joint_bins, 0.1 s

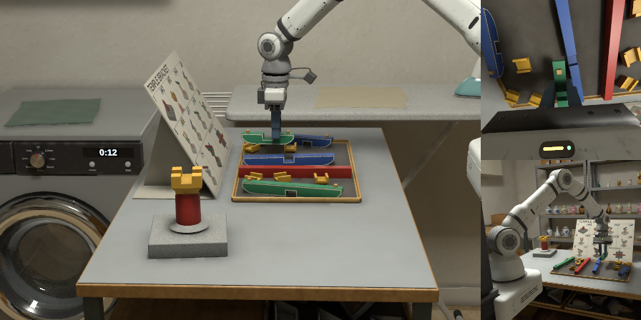R joints 28 47 86 0 47 -25, 602 -294 84, 0 0 -100, 5 100 -1, 19. Torso joints 557. Base. Camera 534 1645 648, 8 -95 -31, -100 -8 -2

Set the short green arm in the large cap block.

121 124 129 128 131 149 34 128 128 128 128
